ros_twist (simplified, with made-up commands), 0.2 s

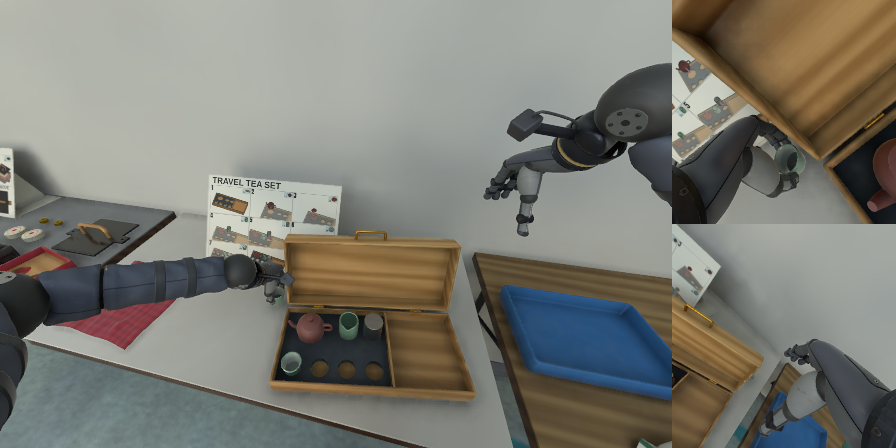R 541 -284 388, 0 0 -100, 100 0 0, 96, tips 15 -12 123, 21 106 124, 4 106 125, -13 107 122, -28 104 102. L 602 203 48, 1 0 -100, -99 13 -1, 37, tips 15 -19 124, 24 -71 126, 6 -71 125, -10 -41 57, -22 -41 52. Base. Camera 138 5 635, 81 4 -59, 5 -100 0

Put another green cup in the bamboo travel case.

right_twist: {linear: {x: 0.000, y: 0.000, z: 0.000}, angular: {x: 0.00, y: 0.00, z: 0.00}}
right_gripper: {position: 0.096}
right_thumb: {thumb_x: 0.000, thumb_y: 0.000, thumb_z: 0.000}
right_index: {index_x: 0.000, index_y: 0.000, index_z: 0.000}
right_middle: {middle_x: 0.000, middle_y: 0.000, middle_z: 0.000}
right_ring: {ring_x: 0.000, ring_y: 0.000, ring_z: 0.000}
right_little: {little_x: 0.000, little_y: 0.000, little_z: 0.000}
left_twist: {linear: {x: -0.095, y: 0.031, z: 0.129}, angular: {x: 0.00, y: 0.00, z: -0.29}}
left_gripper: {position: 0.022}
left_thumb: {thumb_x: 0.000, thumb_y: 0.000, thumb_z: 0.000}
left_index: {index_x: 0.000, index_y: 0.000, index_z: 0.000}
left_middle: {middle_x: 0.000, middle_y: 0.000, middle_z: 0.000}
left_ring: {ring_x: 0.000, ring_y: 0.000, ring_z: 0.000}
left_little: {little_x: 0.000, little_y: 0.000, little_z: 0.000}
cmd_vel: {linear: {x: 0.000, y: 0.000}, angular: {z: 0.00}}
